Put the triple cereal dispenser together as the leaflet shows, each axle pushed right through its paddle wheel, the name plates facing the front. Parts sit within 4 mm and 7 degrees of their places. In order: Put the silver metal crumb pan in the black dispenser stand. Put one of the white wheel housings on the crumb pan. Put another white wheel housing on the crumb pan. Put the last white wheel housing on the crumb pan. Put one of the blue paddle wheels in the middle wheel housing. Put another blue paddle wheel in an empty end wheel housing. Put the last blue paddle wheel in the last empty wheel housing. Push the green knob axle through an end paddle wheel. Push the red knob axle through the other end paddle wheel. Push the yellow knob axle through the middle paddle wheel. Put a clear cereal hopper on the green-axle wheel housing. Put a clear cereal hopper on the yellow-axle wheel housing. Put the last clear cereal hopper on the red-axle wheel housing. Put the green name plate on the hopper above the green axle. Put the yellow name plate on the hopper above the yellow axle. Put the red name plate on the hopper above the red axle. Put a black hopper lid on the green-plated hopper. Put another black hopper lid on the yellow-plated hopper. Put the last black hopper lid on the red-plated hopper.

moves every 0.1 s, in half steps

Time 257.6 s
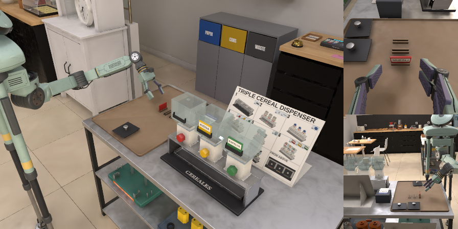C533 R479703615549570449428500431075e364686626

hold
hold
hold
R501502497
R508514491
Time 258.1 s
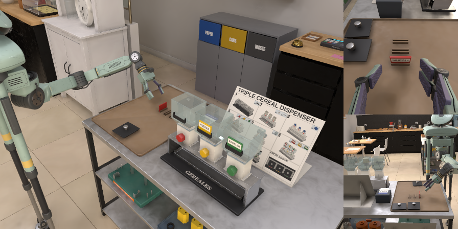C533 R479703615549570449428500430075e364686626

R518528483
R524536477
R526536476
R524534477
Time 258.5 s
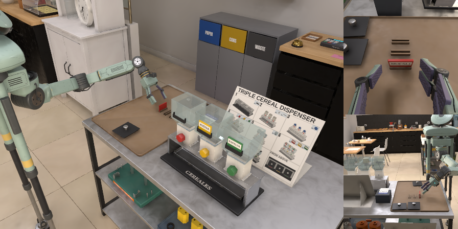C533 R483710610549570449428500431075e367689624

R519528481
R511516488
hold
R500500500
R500500500500500500475
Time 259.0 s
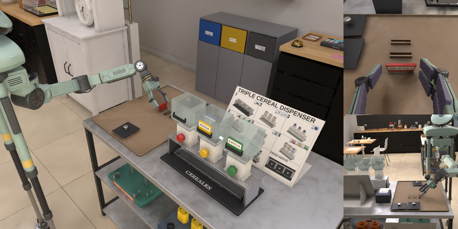C533 R486714608549570449428500431075e369691623

hold
hold
hold
hold
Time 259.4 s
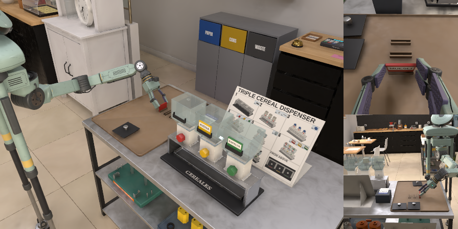C533 R486714608549570449428500431060e369691622

hold
hold
hold
hold
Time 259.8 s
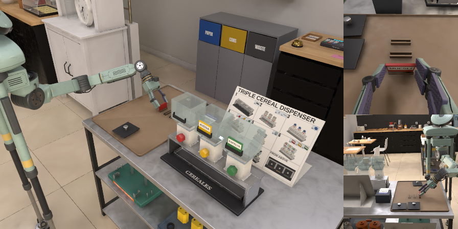C533 R486714608549570449428500431059e369691622

hold
R497478497502498499500
R490454491502494499500
R478440472503484497500
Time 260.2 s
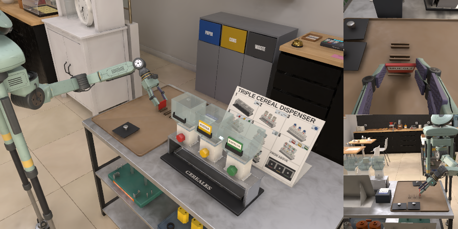C533 R485707606552571452431501428059e368689624

R466436450504476494500
R464434432506470492500
R469434422504468492500e460482518
R477438415501468491500e480478511
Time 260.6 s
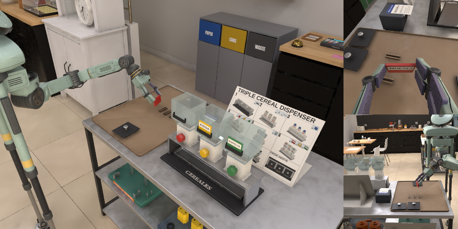C533 R478693591565569468450508414059e357686629

R484440410499468490500e499472504
R491444410497468491500
R494444407494466489500
R497448404492466490500
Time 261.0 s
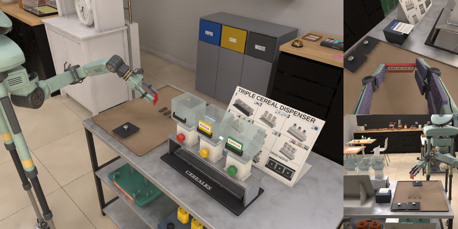C533 R476681571577563485473509404059e359678629

R502450406492468490500
R505448403490466491500
R507450403489466493500
R509452402489468493500
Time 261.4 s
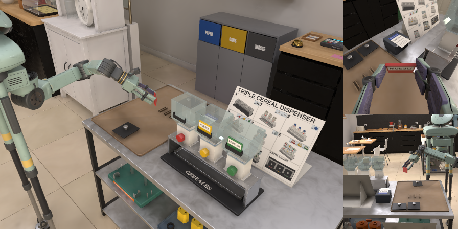C533 R477670550582557500498503400059e376668622

R512454403489468493500
R515456402489466493500
R517456401490468495500
R520458402490468497500
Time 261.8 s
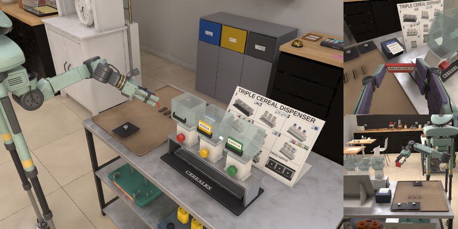C533 R480660529583554516522495403059e398655603

R522460404492468496500e567424380
R527462404494470496500e554428374
R530462403495470497500e547446366
R536466406495470497500e542464355
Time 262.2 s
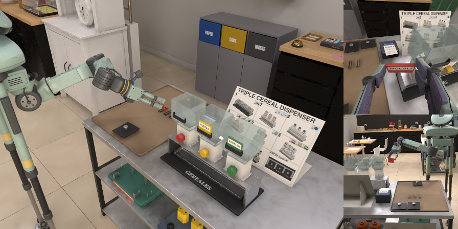C533 R487652508577554533545490411059e411641575

R542468406497470497500
R552474411501472496500
R561480418503472495500
R557488438502478493500
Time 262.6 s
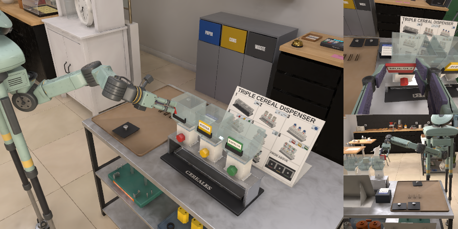C533 R498646489569552550564488424059e415637540

R547496457503486495500
R529500480501494497500
R513502494
hold
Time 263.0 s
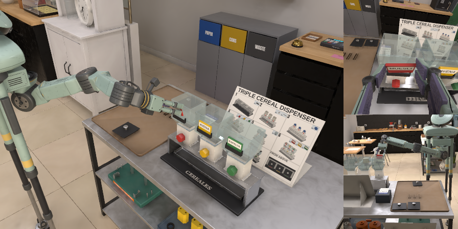C533 R503645485568551554567488427059e414638525

hold
R503502501500500500500
hold
R506504504
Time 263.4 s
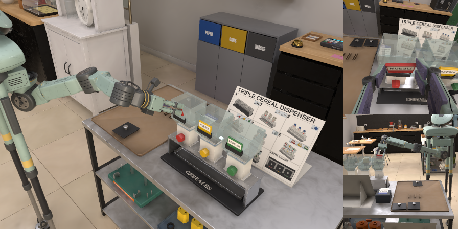C533 R503646485568551553567487427059e414638526

R513506513
R513510514
R507514508
R501516502
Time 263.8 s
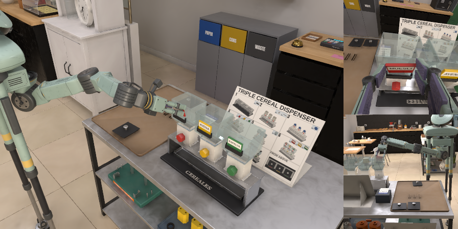C533 R505648487568551553567487427059e415639527

R497514503
R499512503501498502500
R503508501503498503500
R501506497506500504500
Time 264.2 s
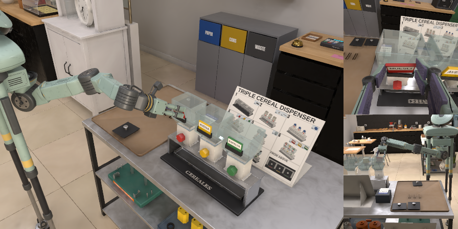C533 R505651488566551555568490427059e415640527

R501504497506500506500
R501504497506500506500
R504504499506500504500
R504504499506500504500
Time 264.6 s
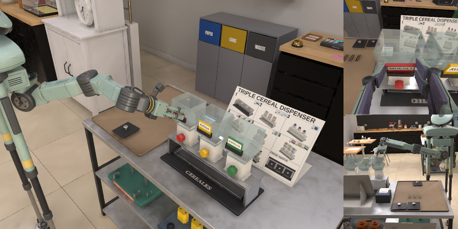C533 R505651487564551557568496427059e414640524

R503504497506500506500
R501504497
R500502500503500501500
hold
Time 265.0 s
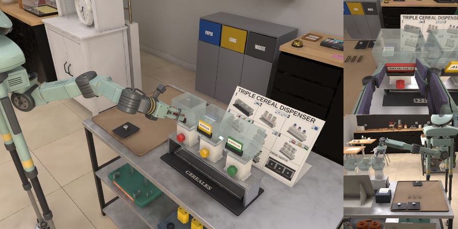C533 R506652487563551558568500427059e414641521

R500500500
hold
R500500500500500500513
hold
